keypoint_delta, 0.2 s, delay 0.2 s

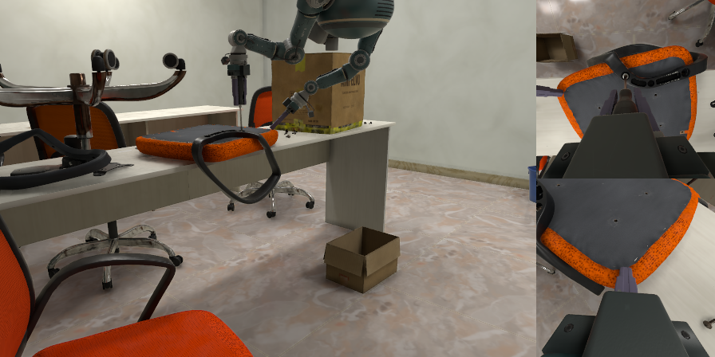R 17 243 1809, -71 71 -1, -2 0 100, 0. L -108 121 1616, 0 100 1, -67 1 -75, 30. Camera 1075, 0 25 97, 100 1 0

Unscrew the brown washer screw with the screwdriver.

R498509500504504500504504500 L500492500513500523482502469
